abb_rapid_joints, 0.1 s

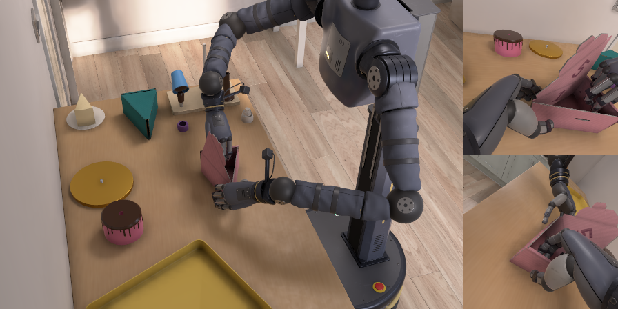R joints 58 33 -79 100 81 -49 -28, 461 6 906, 1 9 -100, 8 99 9, 23, tips 15 26 124, 21 64 124, 4 64 123, -10 40 60, -22 40 56. L joints 7 47 -27 108 69 -34 34, 484 145 901, -3 -76 -65, -100 4 0, 45, tips 16 -18 125, 23 -78 126, 4 -78 126, -13 -89 122, -28 -95 107. Torso joints 760. Base. Camera 842 1374 2167, -21 -72 -66, -96 29 0
T_ROB_R: MoveAbsJ [58.1,32.8,-78.5,99.6,81.1,-49.4,-28.3], vmax, fine, tool0;
T_ROB_R: g_MoveTo 22.5;
T_ROB_R: Set_thumb [14.8,26.4,123.7];
T_ROB_R: Set_index [21.5,63.7,123.8];
T_ROB_R: Set_middle [3.6,64.2,122.5];
T_ROB_R: Set_ring [-9.7,40.4,60.0];
T_ROB_R: Set_little [-22.1,40.4,55.5];
T_ROB_L: MoveAbsJ [6.6,46.6,-27.1,108.2,68.6,-34.5,33.8], vmax, fine, tool0;
T_ROB_L: g_MoveTo 45.2;
T_ROB_L: Set_thumb [15.9,-17.5,125.0];
T_ROB_L: Set_index [23.0,-77.8,126.1];
T_ROB_L: Set_middle [4.2,-77.6,125.6];
T_ROB_L: Set_ring [-12.8,-88.6,122.3];
T_ROB_L: Set_little [-28.2,-95.3,106.7];
Set_torso [760.2];
Set_base [0.0,0.0,0.0];

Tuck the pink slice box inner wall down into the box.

T_ROB_R: MoveAbsJ [60.1,33.5,-77.2,101.8,82.0,-51.5,-25.9], vmax, fine, tool0;
T_ROB_R: g_MoveTo 28.4;
T_ROB_R: Set_thumb [14.8,24.6,124.7];
T_ROB_R: Set_index [23.0,67.4,125.1];
T_ROB_R: Set_middle [5.6,68.6,124.9];
T_ROB_R: Set_ring [-9.8,40.0,61.9];
T_ROB_R: Set_little [-21.9,40.5,56.5];
T_ROB_L: MoveAbsJ [6.9,46.6,-27.3,108.0,69.1,-34.5,33.3], vmax, fine, tool0;
T_ROB_L: g_MoveTo 61.7;
T_ROB_L: Set_thumb [15.4,-8.6,124.2];
T_ROB_L: Set_index [21.5,-84.0,125.0];
T_ROB_L: Set_middle [4.2,-87.3,125.6];
T_ROB_L: Set_ring [-12.8,-98.3,121.3];
T_ROB_L: Set_little [-28.2,-103.7,102.9];
